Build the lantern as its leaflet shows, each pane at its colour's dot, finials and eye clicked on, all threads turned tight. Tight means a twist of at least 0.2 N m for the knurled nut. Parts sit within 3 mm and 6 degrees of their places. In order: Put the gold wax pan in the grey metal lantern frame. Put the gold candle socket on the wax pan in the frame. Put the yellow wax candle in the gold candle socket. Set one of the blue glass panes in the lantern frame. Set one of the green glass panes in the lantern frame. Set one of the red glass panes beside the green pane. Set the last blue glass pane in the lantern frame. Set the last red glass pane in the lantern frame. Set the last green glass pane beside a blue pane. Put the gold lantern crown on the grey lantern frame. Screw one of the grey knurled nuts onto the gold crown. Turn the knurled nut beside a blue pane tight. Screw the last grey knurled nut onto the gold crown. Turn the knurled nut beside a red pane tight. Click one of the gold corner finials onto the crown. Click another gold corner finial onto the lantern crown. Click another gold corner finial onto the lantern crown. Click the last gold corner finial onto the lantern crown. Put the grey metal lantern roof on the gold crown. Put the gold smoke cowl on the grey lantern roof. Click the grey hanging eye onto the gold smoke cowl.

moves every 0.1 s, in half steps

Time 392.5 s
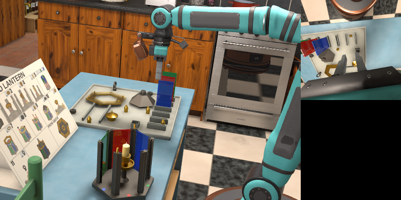C524 R517633611499600499493499400027

R541508632504512500500
R540512631502512498500
R540522629502514498500
R537534621502512500500
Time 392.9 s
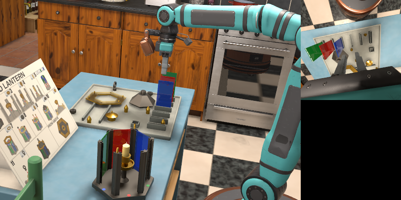C524 R524635633500600499486499401027

R530546593502510500500
R521552561
R511546531
R506536513
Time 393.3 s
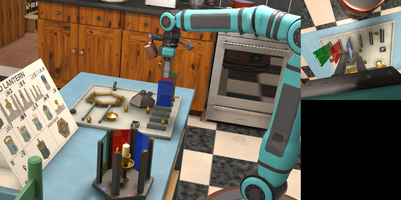C524 R527644643500600499483499402027

R503522504
hold
R502504500
hold
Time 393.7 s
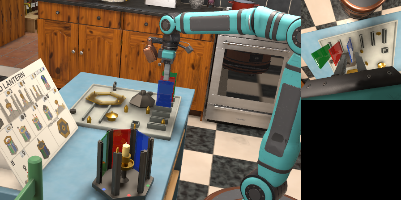C524 R527646644500600500483500402027

hold
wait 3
R501496496
hold
hold
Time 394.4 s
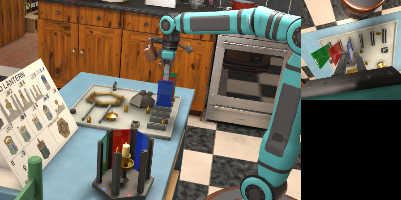C524 R527646644500600500483500402027

hold
R504498497
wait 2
R502504498
R499512496
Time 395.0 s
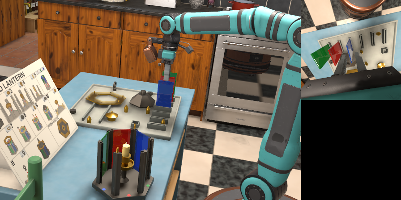C524 R527646643500600500483500402027

R499526496
R501538496
R502544498
R504544497
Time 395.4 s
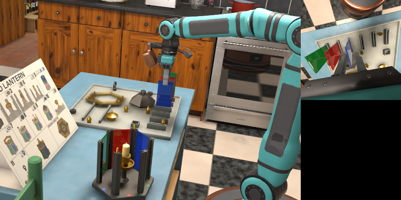C524 R527652643500600500483500402027

R502534500
R502526500
R502514500
R502508498
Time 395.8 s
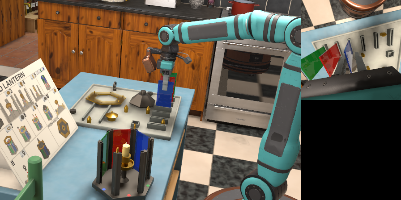C524 R527657643500600500483500402027

hold
hold
hold
R502498500500498500473
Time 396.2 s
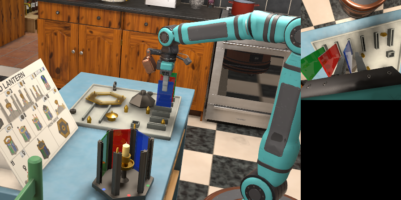C524 R527658643500600500483500402027

hold
hold
hold
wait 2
R502478498
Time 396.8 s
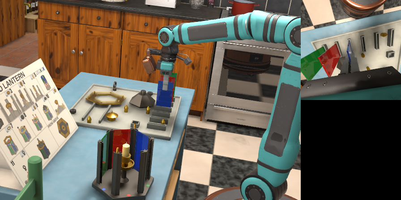C524 R527658643500600500484500401004

R502456498
R501426496
R500404490500502500500
R492396465500504500500
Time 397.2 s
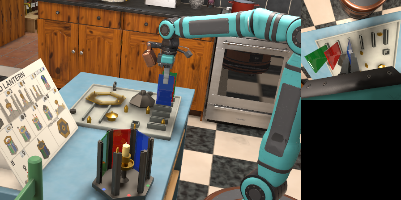C524 R526649642500600500483500401004

R483400434500508500500
R475418403500512500500
R470438382500514500500
R465454370500514500500
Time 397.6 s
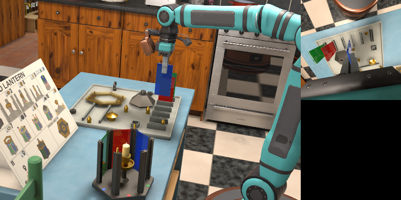C524 R523634629500600500477500403004

R463464367500514500500
R462466365498514500500
R463466365499516502500
R464468363498516501500
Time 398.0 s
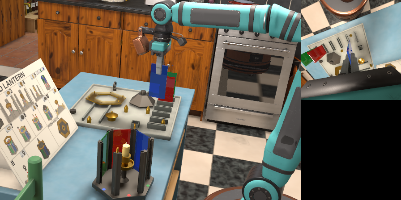C524 R516628607500600501469501405004

R463468363498516501500
R461468363498516501500
R462468365498516501500
R463468364498516501500
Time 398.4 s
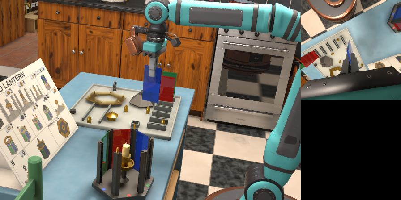C524 R509623584501600501461501408004

R463468363498516501500
R462468363498514501500
R461468363498514501500
R462468364498516501500
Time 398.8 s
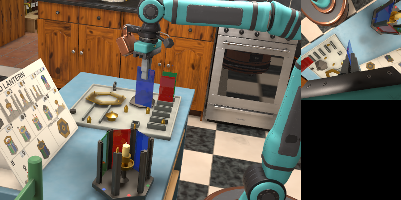C524 R503618562500600501453501412004

R462468364498516501500
R462468363498516501500
R460468363497516499500
R462468364497516499500
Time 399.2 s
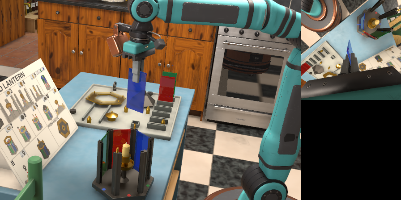C524 R496613539500600501445501417004

R461470365497516499500
R462470365498514501500
R463470364498514501500
R461470363498514501500
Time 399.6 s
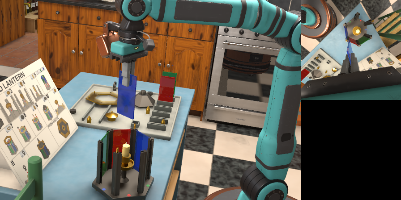C524 R489608516500600501438500422004

R462474365499516498500
R461494368499516498500
R465518380499514498500
R476542414
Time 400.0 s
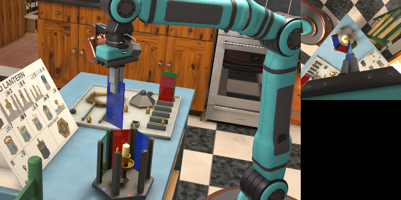C524 R483606494500600501431501427004

R487554454499506501500
R496550484
R501538499
R501522501
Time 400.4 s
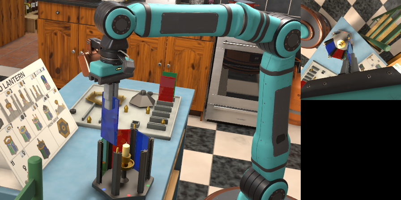C524 R481614488500600500429500429004

R501512501
hold
hold
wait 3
R501498504
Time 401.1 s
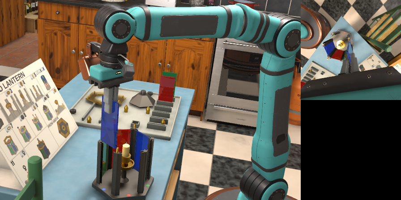C524 R481616488500600500429500429004

hold
hold
R501496504
hold
hold
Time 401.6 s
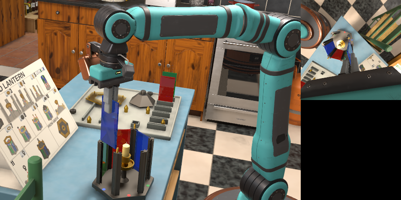C524 R481616489500600500429500429004

hold
R501498501
R501502501
R503506500
R504508501
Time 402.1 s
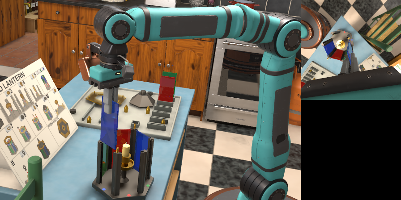C524 R481617489500600500429500429004

R504508501
R503506503
R501506501
R501506501
